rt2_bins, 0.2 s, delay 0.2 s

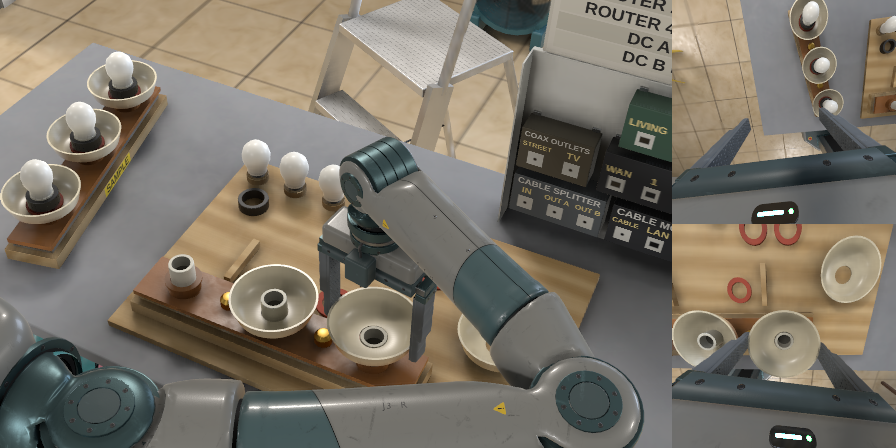R 451 -343 984, 0 0 -100, -18 -98 0, 120. L 564 409 1205, 0 0 -100, 0 -100 0, 128. Base. Camera -264 -633 1917, 65 31 -70, 43 -90 -1

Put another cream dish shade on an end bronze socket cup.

0 128 128 124 128 128 128 56 128 128 128 128 128 128 0 128 128 128
